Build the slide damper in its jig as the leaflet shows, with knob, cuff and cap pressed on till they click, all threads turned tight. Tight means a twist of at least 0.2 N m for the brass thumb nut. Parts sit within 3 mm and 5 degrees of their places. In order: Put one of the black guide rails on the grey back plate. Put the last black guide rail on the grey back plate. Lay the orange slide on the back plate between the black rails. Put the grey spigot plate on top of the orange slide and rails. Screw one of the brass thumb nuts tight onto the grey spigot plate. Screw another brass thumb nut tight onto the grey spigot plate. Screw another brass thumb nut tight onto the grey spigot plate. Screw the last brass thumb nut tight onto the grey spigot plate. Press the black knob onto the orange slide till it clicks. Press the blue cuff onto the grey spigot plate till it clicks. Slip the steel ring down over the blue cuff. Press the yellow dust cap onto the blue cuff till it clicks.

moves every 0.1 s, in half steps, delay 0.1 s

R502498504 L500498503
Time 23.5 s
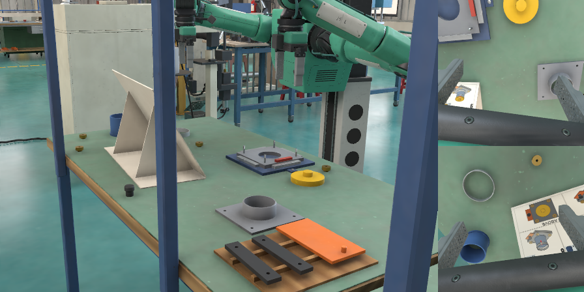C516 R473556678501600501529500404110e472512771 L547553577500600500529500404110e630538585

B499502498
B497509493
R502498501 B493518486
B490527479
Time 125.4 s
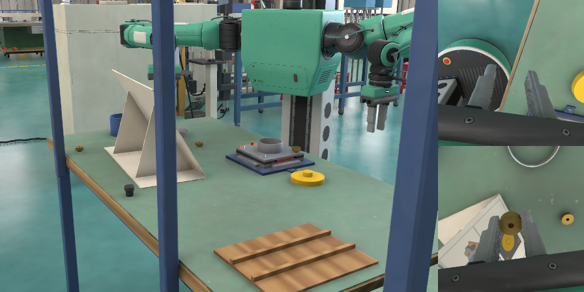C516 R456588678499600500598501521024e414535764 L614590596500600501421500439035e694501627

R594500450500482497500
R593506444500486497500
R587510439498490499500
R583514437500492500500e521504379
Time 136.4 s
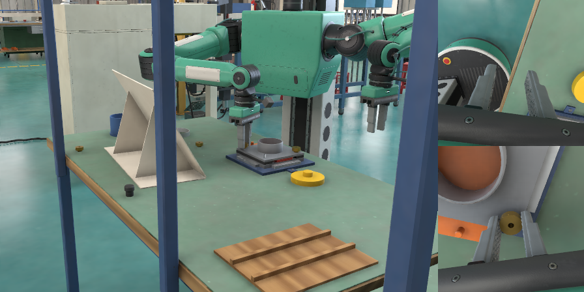C516 R521612626500600501436500423025e445554681 L614590595500600501421500439035e694502628

R500500503500618500500
R500500503500620500500
R500500503500618500500
R500500503500620500500
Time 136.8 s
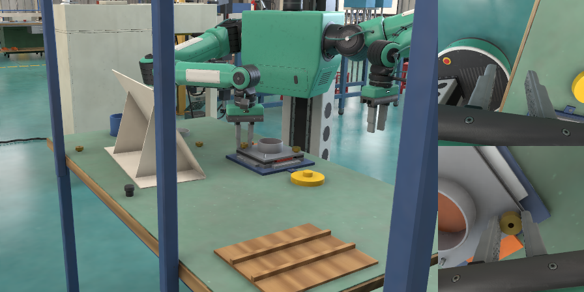C516 R521612626500600501400500499025e446559681 L614591595500600501421500439035e694502628

R500500503500620500500e508536506
R500500503500620500500
R500500503500618500500
R500500503500620500500
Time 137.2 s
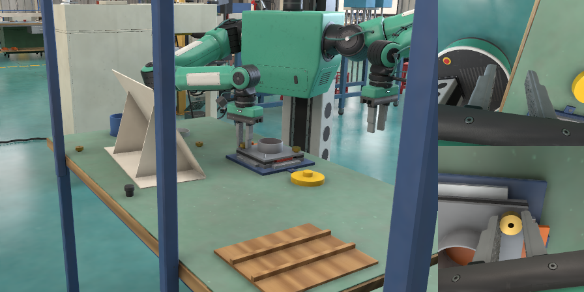C516 R521612626500600501436500577025e447565683 L614591595500600501421500439035e694502628

R500500503500618500500
R500500503500618500500
R500500503500610500500
R500500503500572500500
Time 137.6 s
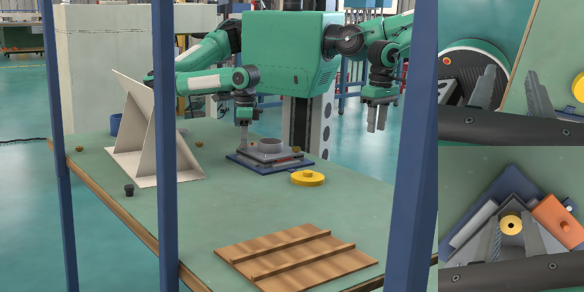C516 R521612626500600501517499598025e449572684 L614590595500600501421500439035e694502628

R500500503500526500500
hold
hold
R500500503500452500510
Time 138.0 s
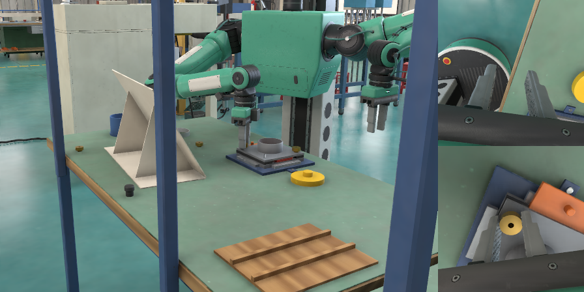C516 R521612626500600501538499593025e450575685 L614590595500600501421500439035e694502628

R500500503500402500500
R499498502500384500500
R498498503500382500500
R498496503498380499500
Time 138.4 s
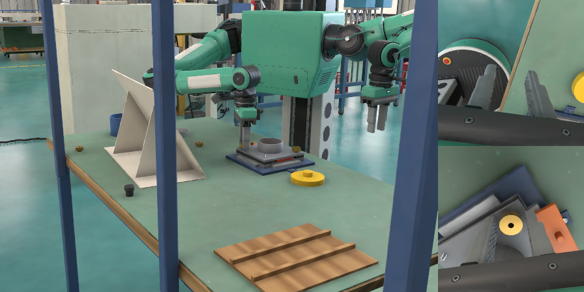C516 R521612626500600501472499596035e449570683 L614591595500600501421500439035e694502628

R500496503498380499500
R500498503500382500500
R502498501500380500500
R499498502500382500500
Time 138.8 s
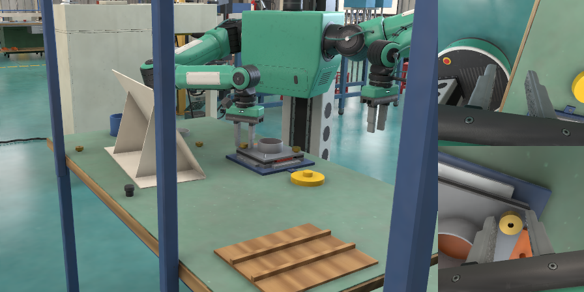C516 R521612627500600501408500539035e447563682 L614590595500600501421500439035e694502628

R499498502500380500500
R500498503500382500500
R500498503500380500500
R500498503500382500500
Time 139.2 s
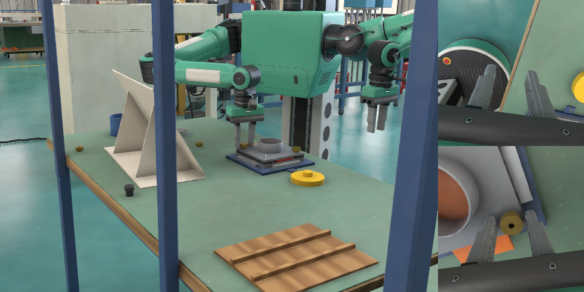C516 R521612626500600501411500454035e446558681 L614590595500600501421500439035e694502628

R500498503500382500500
R499498502498382499500
R499498502500382500500
R500498503500382500500
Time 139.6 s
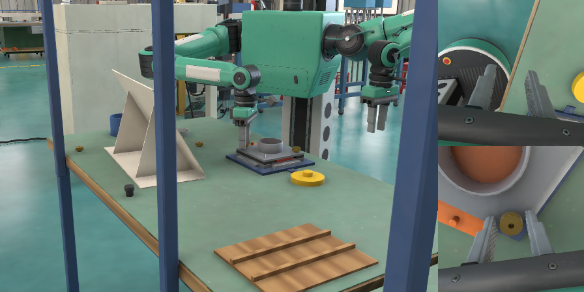C516 R521612626500600500479500402035e445553680 L614591595500600501421500439035e694502628

R500496503500382500500
R499498502500380500500
R499498502500382500500
R500498503500382500500
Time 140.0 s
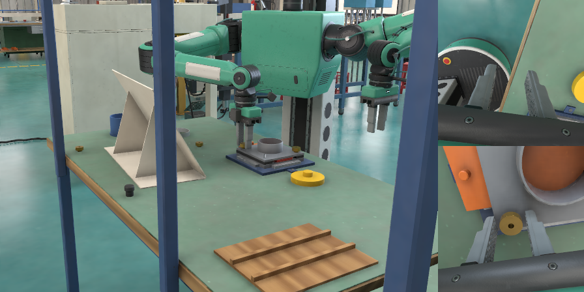C516 R521612626500600500562500421035e445549680 L614590595500600501421500439035e694502628

R500498503500380500500
R500498503500380500500
R499498502500390500465
R499498502500432500500
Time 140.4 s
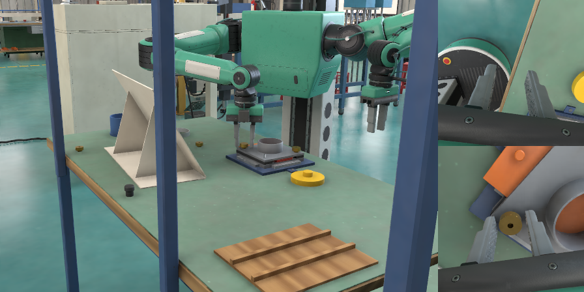C516 R521612626500600500600500497035e445545679 L614590595500600501421500439035e694502628

R500498503500484500500
R500498503500546500500
R500500503500594500500
R500500503500616500500
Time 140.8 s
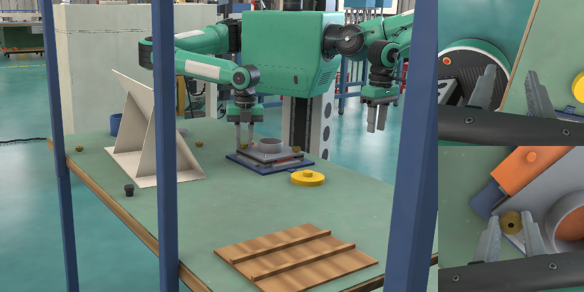C516 R521612626500600500600500493025e445545679 L614591595500600501421500439035e694502628

R500500503500620500500
R500500503500620500500
R500500503500618500500
R500500503500620500500
